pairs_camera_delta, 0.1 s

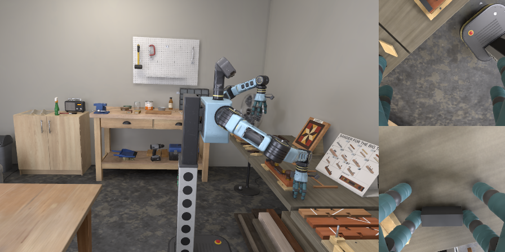R 597 371 1438, -4 98 21, -27 19 -94, 63, tips 18 -40 131, 19 40 131, -19 30 133, -19 -30 133. L 482 -92 1809, -4 98 21, -61 15 -78, 112, tips 18 66 131, 19 -66 131, -19 -66 131, -19 66 131. Base. Camera 660, 4 -98 -21

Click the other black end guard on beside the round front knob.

R: position x=+0 y=-11 z=-3 rotation rx=+0.0 ry=+0.0 rz=-0.1 grip=+1 thumb thumb_x=+0 thumb_y=+0 thumb_z=+0 index index_x=+0 index_y=+0 index_z=+0 middle middle_x=+0 middle_y=-12 middle_z=-2 ring ring_x=+0 ring_y=+12 ring_z=-2 | L: position x=+0 y=+0 z=+0 rotation rx=+0.0 ry=+0.0 rz=+0.1 grip=-1 index index_x=+0 index_y=+0 index_z=+0 middle middle_x=+0 middle_y=+0 middle_z=+0 ring ring_x=+0 ring_y=+0 ring_z=+0 | base forward=+0 left=+0 turn_left=+0.0
